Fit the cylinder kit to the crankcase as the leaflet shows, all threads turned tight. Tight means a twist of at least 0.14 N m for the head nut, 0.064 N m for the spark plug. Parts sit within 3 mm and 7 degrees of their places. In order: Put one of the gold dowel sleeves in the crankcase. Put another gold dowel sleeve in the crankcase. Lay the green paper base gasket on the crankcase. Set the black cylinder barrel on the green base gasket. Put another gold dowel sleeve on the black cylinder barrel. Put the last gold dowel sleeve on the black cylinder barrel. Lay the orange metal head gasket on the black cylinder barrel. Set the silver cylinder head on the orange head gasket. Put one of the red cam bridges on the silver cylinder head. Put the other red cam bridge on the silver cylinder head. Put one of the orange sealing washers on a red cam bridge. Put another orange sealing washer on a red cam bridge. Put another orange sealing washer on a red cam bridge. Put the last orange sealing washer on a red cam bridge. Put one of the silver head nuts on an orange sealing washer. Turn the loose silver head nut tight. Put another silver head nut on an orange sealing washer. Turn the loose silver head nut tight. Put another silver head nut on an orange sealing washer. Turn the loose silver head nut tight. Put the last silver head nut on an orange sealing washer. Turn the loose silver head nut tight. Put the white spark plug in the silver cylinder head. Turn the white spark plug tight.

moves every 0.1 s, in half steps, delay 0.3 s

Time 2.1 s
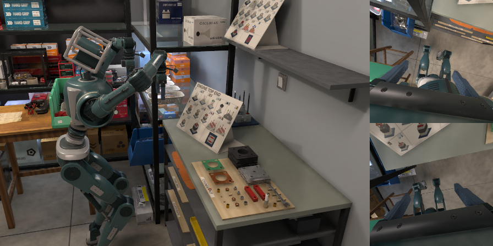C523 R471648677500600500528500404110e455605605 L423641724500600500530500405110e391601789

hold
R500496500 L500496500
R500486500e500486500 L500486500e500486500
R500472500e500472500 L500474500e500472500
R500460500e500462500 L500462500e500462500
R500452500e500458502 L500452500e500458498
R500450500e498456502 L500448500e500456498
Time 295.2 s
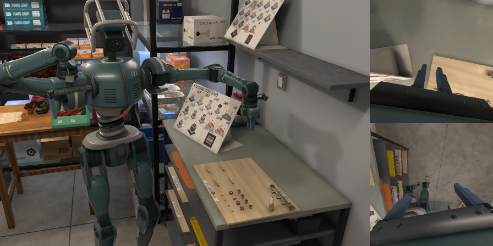C523 R407611516500600500418500443110e339585528 L583671615515598515526511404024e545616675

L453538382494498498500
L453538380494498498500e495520399
L453540380494498498500e488518397
L453540380494500498500
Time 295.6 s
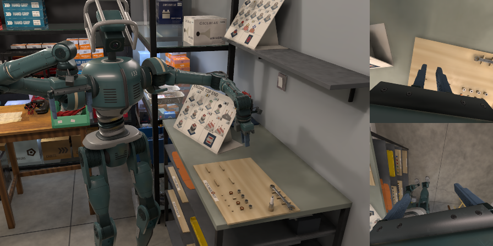C523 R407611516500600500418500443110e339585528 L573679589517598512528507404024e547621655

L451542382494500498500
L452542384492498497500
L458546393492498499500
L465552407494500500500
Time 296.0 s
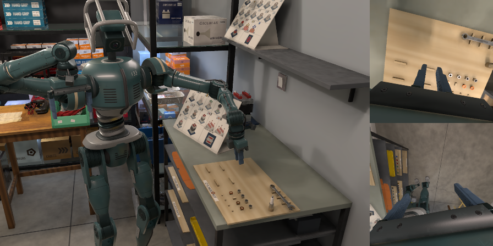C523 R407611516500600500418500443110e339585528 L564687567518598509528504404024e545625638

L478552442
L492546475
L502528496
L502510500
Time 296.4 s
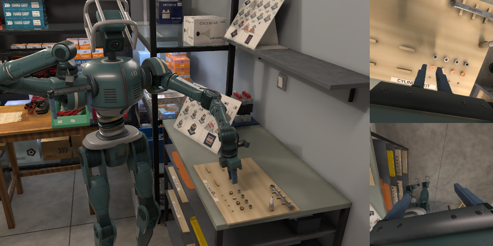C523 R407611516500600500418500443110e338585528 L555699544518598505529500404024e532632613

hold
hold
hold
hold
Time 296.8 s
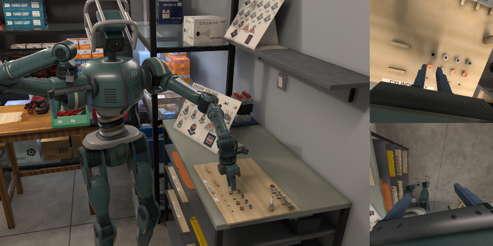C523 R407611516500600500418500443110e339585528 L555703543519598505529499404024e531634612

hold
L500516502
L498532502
L498534502e492510493
L498524500e494502494
L500512500500500500500e496502496
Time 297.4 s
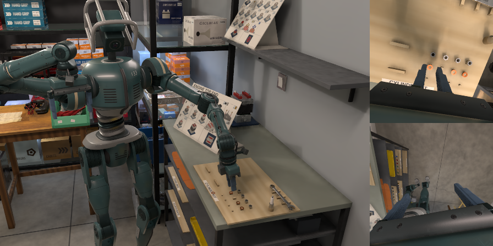C523 R407611516500600500418500443110e338585528 L555705544519598505529499404024e530635612

hold
hold
hold
L500500500500500500485
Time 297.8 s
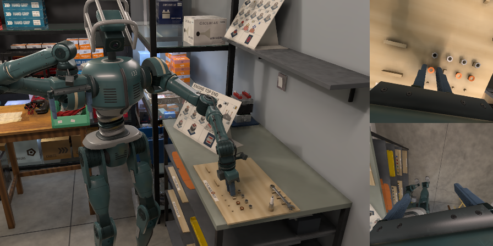C523 R407611516500600500418500443110e338585528 L555710544519598505529500404024e529636611

hold
hold
hold
hold
hold
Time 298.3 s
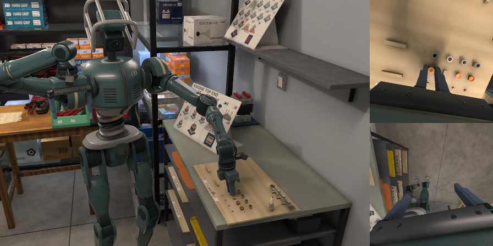C523 R407611516500600500418500443110e338585528 L555710544519598505529500404015e529636611

L500490500
L500474500
L500466500
L500466500
L500476500
hold
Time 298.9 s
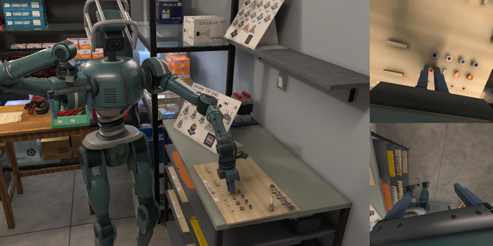C523 R407611516500600500418500443110e338585528 L555706544519598505529499404015e531634612

L500498500
hold
hold
hold
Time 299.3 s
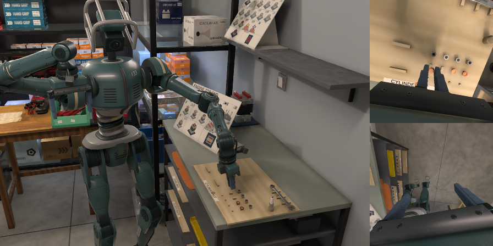C523 R407611516500600500418500443110e338585528 L555702544519598505529500404015e531633613

B496501500
B484505500
B469511500
B457515500
B452517500
B454516500
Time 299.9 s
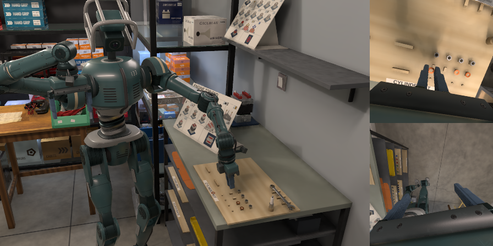C523 R405612521500600501418500443110e337585534 L553702550518598506529500404015e529633619

B465512500
L500502498 B480506500
hold
hold
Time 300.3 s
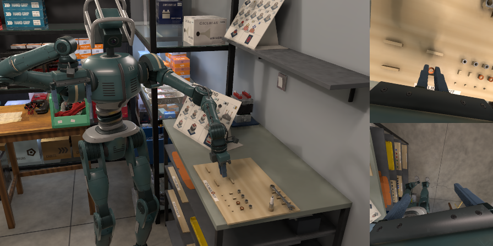C523 R399611543500600500418500443110e331584553 L547702570519598505529499404015e524633639

hold
hold
hold
hold
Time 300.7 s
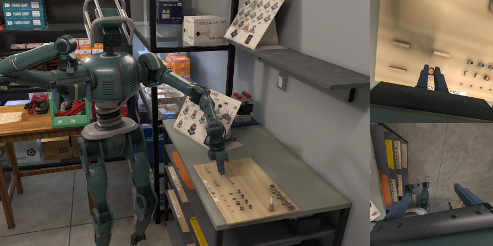C523 R399611543500600501418500443110e330585555 L547702571519598505529500404015e523633640

hold
hold
hold
L513490519
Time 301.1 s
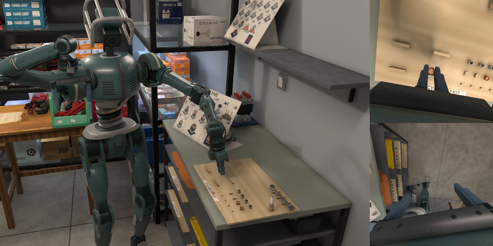C523 R399611543500600501418500443110e330585555 L547702571519598505529500404015e523633640

L527478538502498502500
L544464561
L554454578502498504500
L561448591504496504500
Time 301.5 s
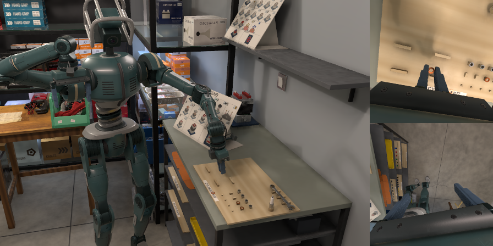C523 R399611543500600501418500443110e330585555 L549700575518598506530500405015e526632644

L563446593504496506500e536468579
L565448593504496506500
L565448595504496504500
L563448595504496504500
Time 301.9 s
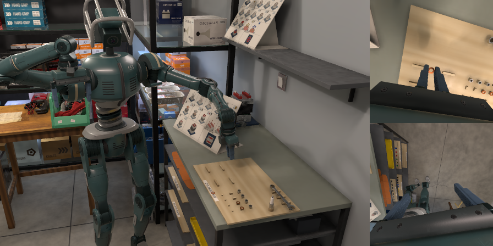C523 R399611543500600501418500443110e330585555 L562689593515599508532502405015e535627661

L561448597504496504500
L561452599504496504500
L561454599
L559454603504498502500e502472560
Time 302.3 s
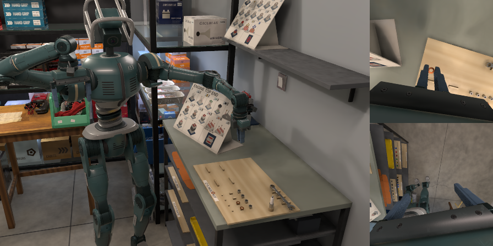C523 R399611543500600501418500443110e330585555 L575677614512599510535506406015e539621677

L556456604504496502500
L552462608504496502500
L548468612504496500500
L543476618506496494500
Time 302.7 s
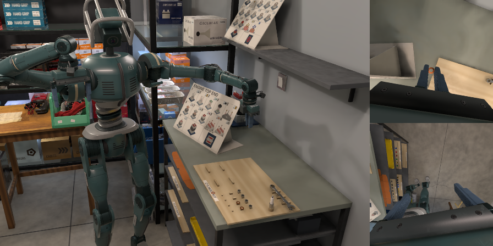C523 R399611543500600500418500443110e330585555 L588667636510599513537508407015e539616690

L537484621507496490500
L529492622505496486500
L525496626505496484500
L521498628507496482500
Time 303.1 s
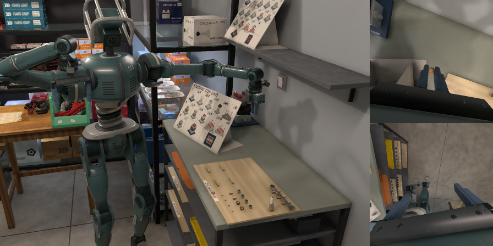C523 R399611543500600501418500443110e330585555 L597662662512598517540511409015e537614704

L517498628507496482500
L515494625507496482500
L513488627507496480500
L511484627510496479500
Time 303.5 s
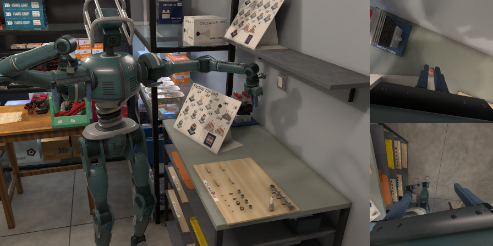C523 R399611543500600501418500443110e330585555 L601661689524595522543510410015e529612722

L509482629510496479500e445490564
L507482629510496479500e444494558
L505488627507496480500e446494550
L499498624496496496500e455494537
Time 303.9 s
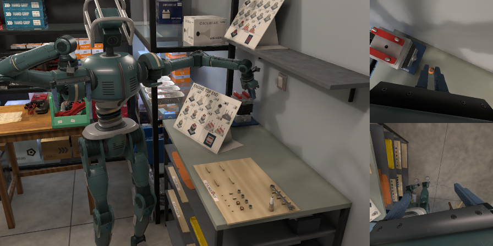C523 R399611543500600501418500443110e330585555 L603657717537588529547509412015e518609737

L491510620485498513500e474502520
L488516603476498524500
L486520585474498530500
L487518565476500528500
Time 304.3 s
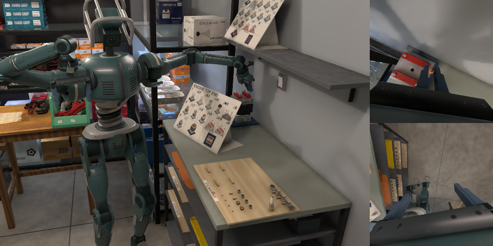C523 R399611543500600501418500443110e330585555 L602657744539588528549506413015e509608745

L488516551480500521500
L492510533487500513500
hold
hold
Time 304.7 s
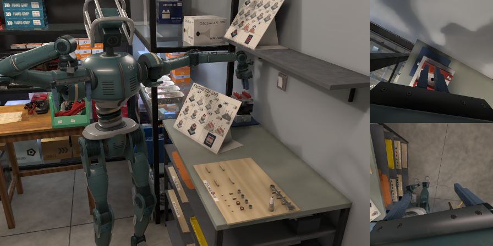C523 R399611543500600500418500443110e330585555 L600661759520597511550499413015e515610739

L500500502
hold
hold
hold
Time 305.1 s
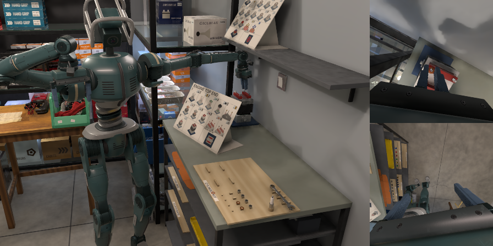C523 R399611543500600500418500443110e330585555 L599661761518598508550499413015e517610737

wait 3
L500502498
L500504494502500502500
L501504492
L501506492502502500500
L500508496
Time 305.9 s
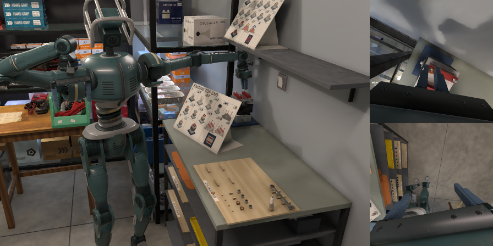C523 R399611543500600500418500443110e330585555 L599661761518598509550499413015e517610737

L500508498500500500500
L500506500
L500500500
hold
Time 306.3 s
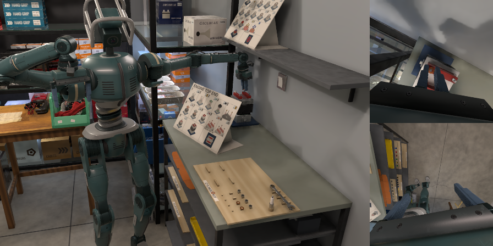C523 R399611543500600500418500443110e330585555 L599663760517598510549500413015e517611737

hold
hold
hold
hold
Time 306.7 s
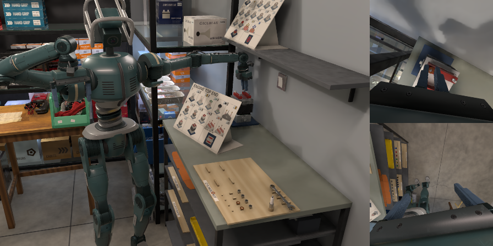C523 R399611543500600500418500443110e330585555 L599663760517598510549500413015e517611737

L500496500
L502492502
L506492504
L508494503
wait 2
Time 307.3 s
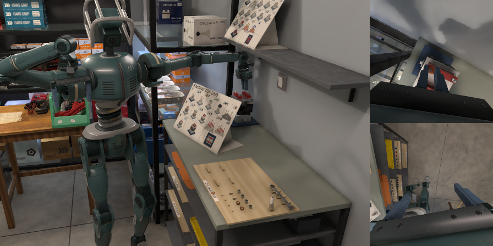C523 R399611543500600500418500443110e330585555 L600662760517598510549500413015e518610736

hold
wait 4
L498500500
L494502498
L492506497
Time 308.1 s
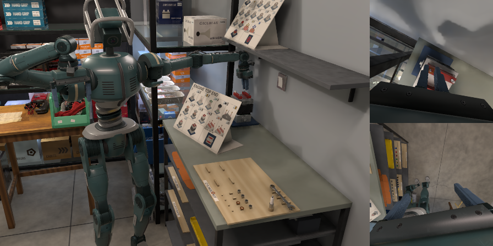C523 R399611543500600500418500443110e330585555 L600661760517598510549500413015e519610735

L494508498
L498508498
L500506500
L500506500
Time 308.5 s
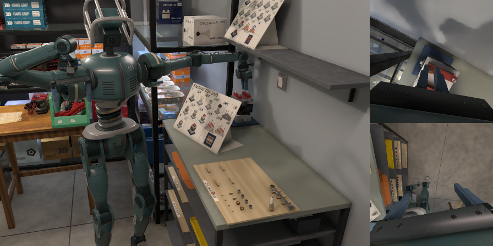C523 R399611543500600500418500443110e330585555 L599662760517598510549500413015e517610737

L500508500
L500510500
L500506500
hold
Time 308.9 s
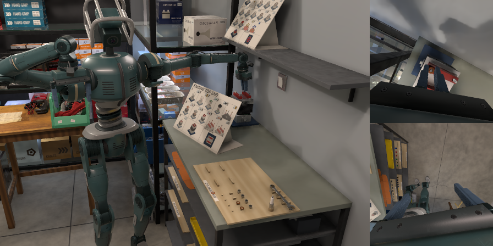C523 R399611543500600500418500443110e330585555 L599664760517598510549500413015e517611737

hold
L500500500500500500510
hold
hold
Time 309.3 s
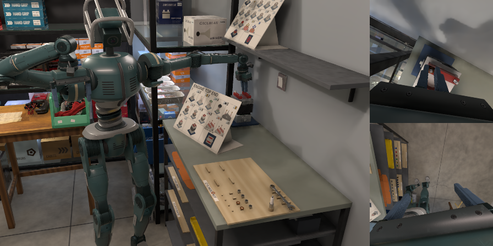C523 R399611543500600500418500443110e330585555 L599665760517598510549500413015e517611738

hold
L500494498
L503474492502500498500
L505460480509498493500
L511462463521498484500
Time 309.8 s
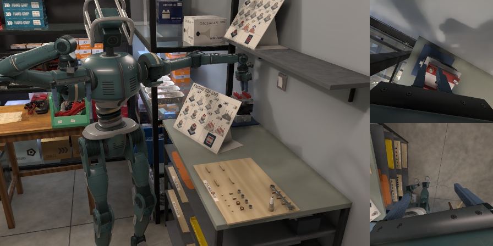C523 R399611543500600500418500443110e330585555 L599664760517598510549500413025e517611738

L518472445532498476500
L517480431532498474500
L510486419526500476500
L498494418513502483500
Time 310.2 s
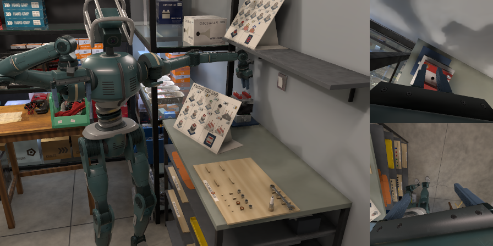C523 R399611543500600500418500443110e330585555 L601657754525595521550506414025e512608742

L489504431494506496500
L487510455486506503500
L491508479
hold
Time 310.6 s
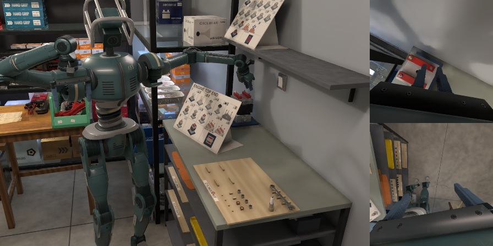C523 R399611543500600500418500443110e330585555 L602654737539585534551511415025e510606743

L500500500500500502500
hold
hold
B503499500
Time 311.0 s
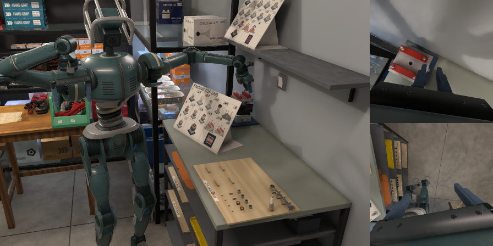C523 R399611543500600500418500443110e330585555 L601656733538588529549507413025e510607743

B512496500
B525491500
B538486500
B549483499
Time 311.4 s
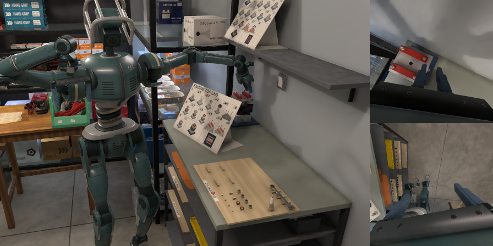C523 R399611543500600500418500443110e331585553 L601656732538588528549507413025e511607741

B555481499
B557481499
B554481500
B548483500
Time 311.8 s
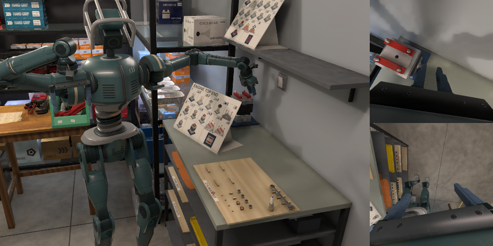C523 R404611525500600500418500443110e336585533 L606656714538588528549507413025e517607721

B538487500
B526491500
B511496500
hold
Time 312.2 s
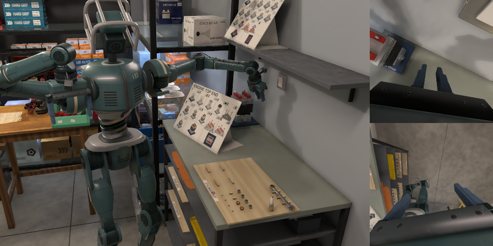C523 R410611501500600501418500443110e343585512 L613656691538588529549507413025e523607700

hold
hold
hold
hold
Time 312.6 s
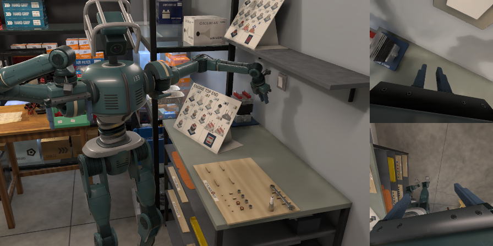C523 R411611497500600501418500443110e343585509 L614656686538588529549507413025e524607697

hold
hold
hold
L496502474498500502500
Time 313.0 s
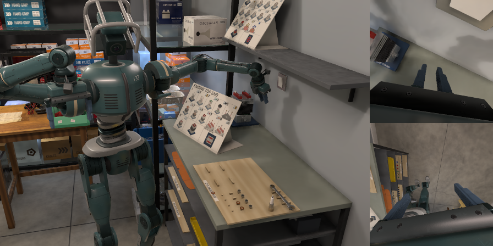C523 R411611497500600500418500443110e343585509 L614656686538588529549507413025e524607697

L490506445498500506500
L482512412495500510500
L476518390495500510500
L469522379495502508500
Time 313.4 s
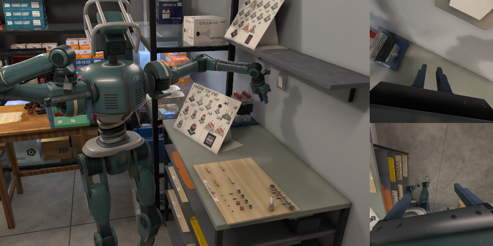C523 R411611497500600500418500443110e343585509 L613656683537589528549507413025e525607696

L465524377495504508500
L461528379496506506500
L459530379496506506500
L457530380496504506500
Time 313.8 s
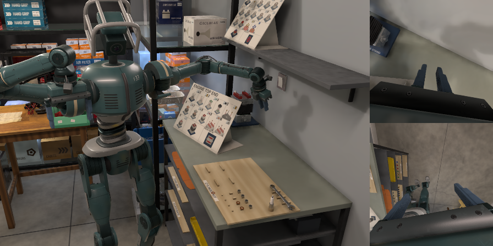C523 R412611497500600500418500443110e343585509 L608660659532592524548507412025e532608689

L457530380498504506500
L457532380498506504500
L455532380496506504500
L455530380496506504500
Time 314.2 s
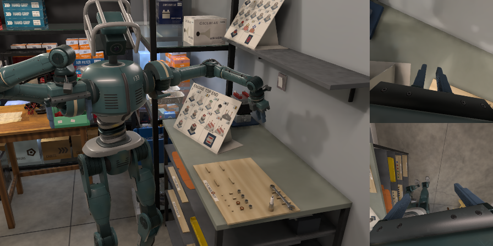C523 R411611497500600500418500443110e343585509 L599667633529594520544506411025e540612679

L457530382496504504500e534522420
L457532380496504504500e530516414
L457532380496506504500e525520410
L457530380496506506500
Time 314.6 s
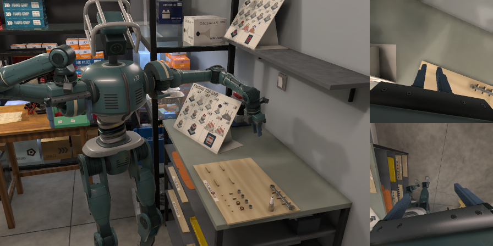C523 R411611497500600500418500443110e343584509 L590674607527595517540505409025e548617664

L457530380496504506500
L455530380496504504500
L455532380496506504500
L455532380496506504500
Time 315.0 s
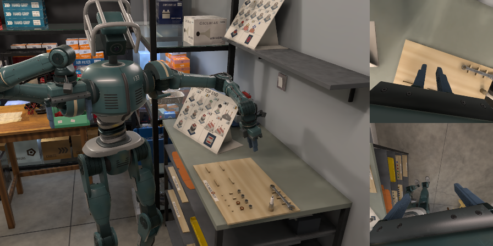C523 R411611497500600500418500443110e343585509 L581681581524596513537504407025e552622643

L457530382496506504500e482514394
L457528382494506504500
L457528382494504502500
L458538393496504502500
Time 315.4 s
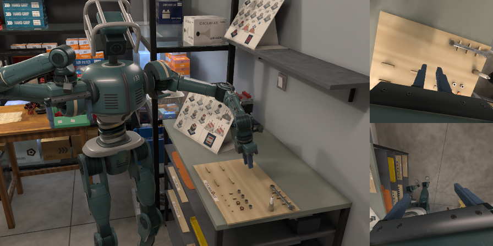C523 R412611497500600500418500443110e343585509 L571688555521597510534502406025e550627620

L467544409496504502500
L480546442
L494544477498502500500
L500528496
